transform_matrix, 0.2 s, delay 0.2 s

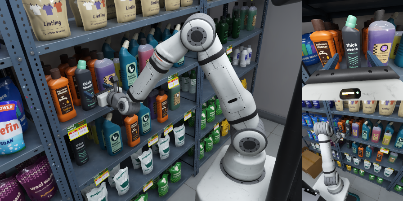R 686 127 470, 99 -14 -1, -14 -99 1, 89. Base. Camera -80 721 921, 54 -69 -49, -81 -58 -6
matrix: 0.007 -0.143 0.990 0.686 0.006 -0.990 -0.143 0.127 1.000 0.007 -0.006 0.470; gripper: 0.089
base: 0.000 0.000 0.000

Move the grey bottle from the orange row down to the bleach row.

matrix: 0.006 -0.142 0.990 0.695 0.006 -0.990 -0.142 0.126 1.000 0.006 -0.005 0.470
